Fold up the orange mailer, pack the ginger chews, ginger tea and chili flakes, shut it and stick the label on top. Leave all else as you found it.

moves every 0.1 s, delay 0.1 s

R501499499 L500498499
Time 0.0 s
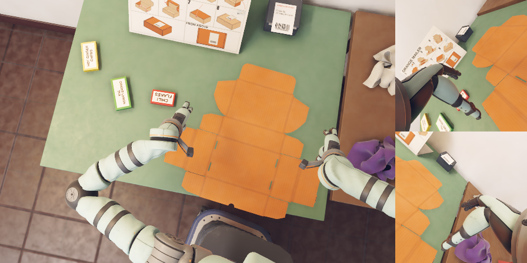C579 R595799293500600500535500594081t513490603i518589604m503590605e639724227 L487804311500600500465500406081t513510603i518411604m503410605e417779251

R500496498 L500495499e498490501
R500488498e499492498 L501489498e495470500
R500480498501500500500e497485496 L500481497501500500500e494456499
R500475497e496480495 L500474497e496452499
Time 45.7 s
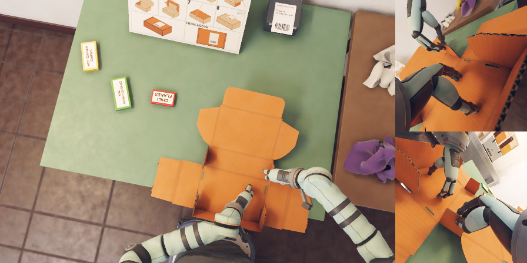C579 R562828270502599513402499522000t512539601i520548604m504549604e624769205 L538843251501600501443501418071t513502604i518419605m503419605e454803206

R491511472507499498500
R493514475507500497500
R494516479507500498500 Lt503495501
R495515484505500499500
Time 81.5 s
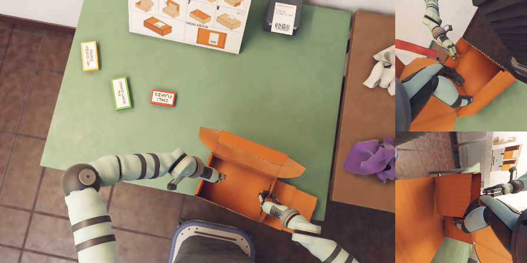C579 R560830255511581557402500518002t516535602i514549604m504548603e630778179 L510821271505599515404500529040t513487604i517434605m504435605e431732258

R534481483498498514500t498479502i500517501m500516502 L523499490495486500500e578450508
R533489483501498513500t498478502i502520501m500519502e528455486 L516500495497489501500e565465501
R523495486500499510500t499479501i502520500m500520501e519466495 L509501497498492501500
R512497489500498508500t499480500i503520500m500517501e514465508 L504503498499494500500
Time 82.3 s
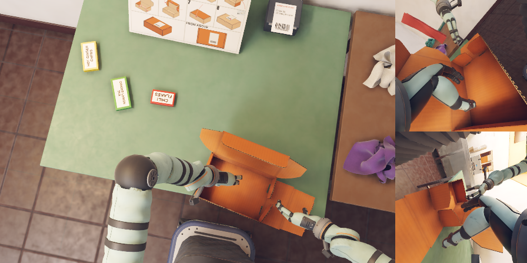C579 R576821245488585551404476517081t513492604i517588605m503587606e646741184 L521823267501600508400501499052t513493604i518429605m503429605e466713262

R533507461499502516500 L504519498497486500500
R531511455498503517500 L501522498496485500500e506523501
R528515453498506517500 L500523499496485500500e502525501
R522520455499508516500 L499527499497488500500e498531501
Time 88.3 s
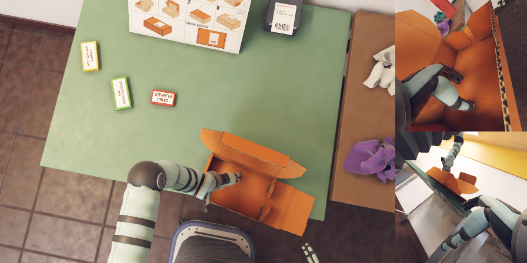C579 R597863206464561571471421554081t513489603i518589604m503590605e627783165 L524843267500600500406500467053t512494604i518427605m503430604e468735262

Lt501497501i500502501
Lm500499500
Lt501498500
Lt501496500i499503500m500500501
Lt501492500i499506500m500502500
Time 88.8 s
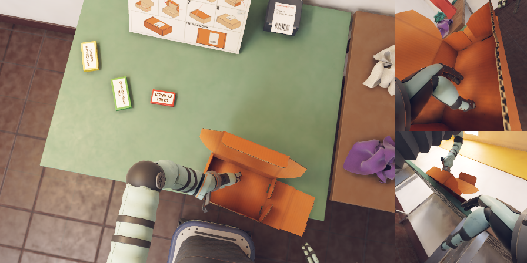C579 R597863206464561571471421554081t513489603i518589604m503590605e627783165 L524843267500600500406500467053t512494604i518427606m503429605e468735262

hold
Lt501493500i500505500m500501500
Lt501494500
Lt501495500i500504500
Lt501496500i500503500
Lm500500501
Lt501497500i500502500
Lm500499501
hold
Lt501498501
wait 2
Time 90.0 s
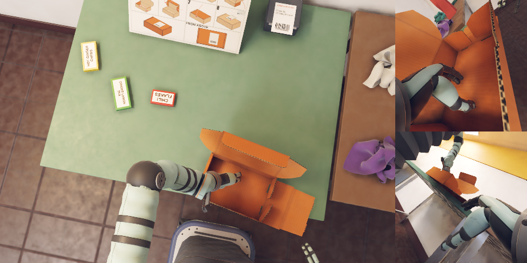C579 R597863206464561571471421554081t513489603i518589604m503590605e627783165 L524843267500600500406500467053t512494604i518427605m503430604e468735262

hold
hold
hold
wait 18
R493500516e499502512 L497509499
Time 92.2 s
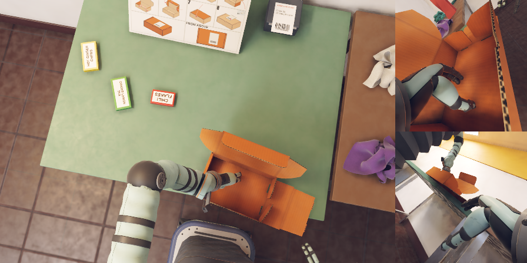C579 R597863206464561571471421554081t513489603i518589604m503590605e627783165 L524843267500600500406500467053t512494604i518427605m503430604e468735262

R486500531 L497508499e496510500
R485499534 Le495510500
R487496528
R492488517500498500500
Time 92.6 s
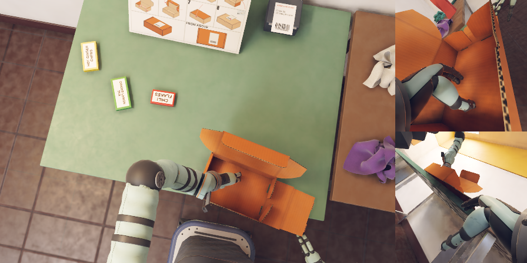C579 R591863217464561571471421554081t513489603i518589604m503590605e627784172 L524843267500600500406500467053t512494604i518427605m504430604e467735262

R497479508500496500500t500503501i500498501m500497500
R499471506499494500500
R498465508498491499500t500505501i500495501
R496462510498488498500t500505501i500498501e522462515 Lt501498500
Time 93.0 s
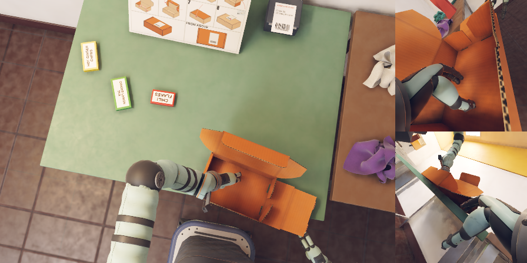C579 R590853221460562567467422553081t513492604i518587605m503587605e632776175 L524843267500600500406500467053t512494604i518427605m503430605e467735262

R494461512497487498500t500511502i500495501m500498500e519460518
R492462516496486498500t500521501i500488502m500494500e516460519
R490464520497485498500t500523500i499486502m500493500e511462520
R488467525497485497500t501527497i499482501m500491500
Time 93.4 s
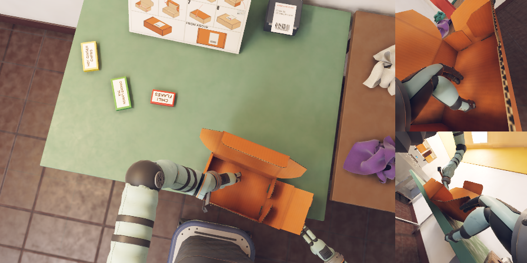C579 R587837226451567555454426549059t513508606i518577607m504581605e641759182 L524843267500600500406500467053t512494604i518427605m503430604e467735262

R487472527497487497500t501523495i500481497m500487499
R491483517498492498500t500483500i501507498m500499500
Rt499473501i501516498m500506500
Rm500510500
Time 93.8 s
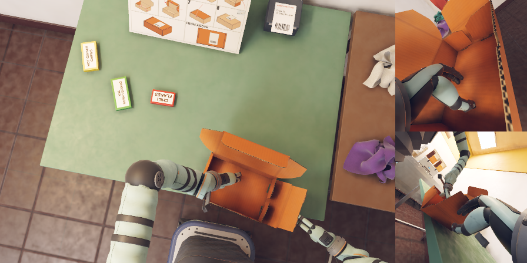C579 R582828234446571545444429544039t513518605i518567606m504571605e643747190 L524843267500600500406500467053t512494604i518427605m504430604e467735262

Rm500509499
R499499501
Rm500505500
hold
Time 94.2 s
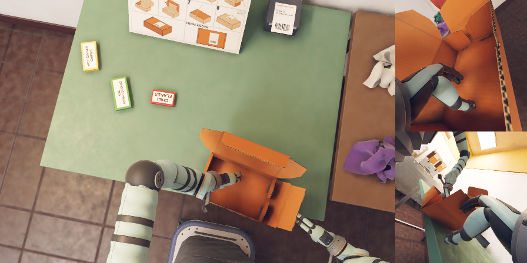C579 R583828234446571545445429544067t512500605i518579605m504580605e643747190 L524843267500600500406500467053t512494604i518427605m504430604e467735262

R498498501500499500500t500502500i500497500m500500501
R491491513500493500500t500503500m500499500
R482482528500486500500t501510501i499493501m500496500
R475481533500483500500t501521499i499487500m500492499
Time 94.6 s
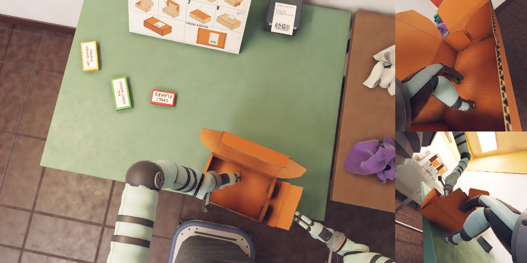C579 R580826238442570541442429539064t513502604i518576605m504580605e642746193 L524843267500600500406500467053t512494604i518427605m503430604e467735262

R471486529499482499500t502532495i499479498m500488499
R467491525499486499500t500495499i500503499m500497500e482497535
R464496522500492500500i501510500e481503530
R469505518499497498500m500504501
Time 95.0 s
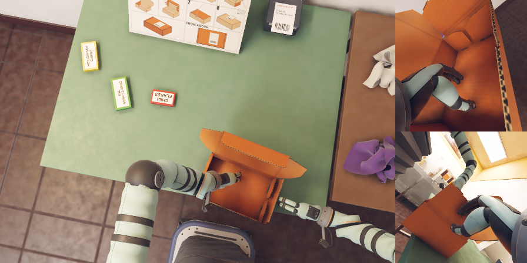C579 R566821249435571527434429525037t514518604i517566605m504570605e636743207 L524843267500600500406500467053t512494604i518427605m504430604e467735262

R477514514498500495500t499492500
R484517511496500490500i500504500m499503500
R490516510494500485500t500501500i499500500m499501500
R494513509493501482500t500501500i500499500
